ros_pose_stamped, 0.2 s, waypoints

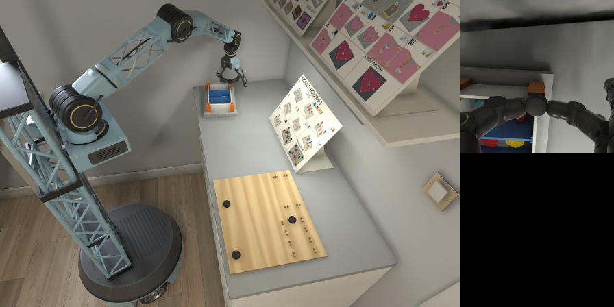R 912 253 79, 0 4 -100, 86 -52 -2, 24, tips 0 -26 158, 30 100 174, 0 21 159, -30 95 176. Camera 50 -967 966, 41 57 -71, 82 -57 1
pose: {position: {x: 0.9123, y: 0.2528, z: 0.0788}, orientation: {x: -0.871, y: -0.491, z: -0.010, w: 0.018}}
gripper: {position: 0.0243}
thumb: {thumb_x: 0.0000, thumb_y: -0.0262, thumb_z: 0.1578}
index: {index_x: 0.0303, index_y: 0.1003, index_z: 0.1743}
middle: {middle_x: 0.0000, middle_y: 0.0213, middle_z: 0.1593}
ring: {ring_x: -0.0303, ring_y: 0.0952, ring_z: 0.1759}

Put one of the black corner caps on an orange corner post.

pose: {position: {x: 0.9123, y: 0.2524, z: 0.0755}, orientation: {x: -0.871, y: -0.491, z: -0.010, w: 0.018}}
gripper: {position: 0.0097}
thumb: {thumb_x: 0.0000, thumb_y: -0.0226, thumb_z: 0.1561}
index: {index_x: 0.0303, index_y: 0.1000, index_z: 0.1745}
middle: {middle_x: 0.0000, middle_y: 0.0154, middle_z: 0.1570}
ring: {ring_x: -0.0303, ring_y: 0.0955, ring_z: 0.1758}
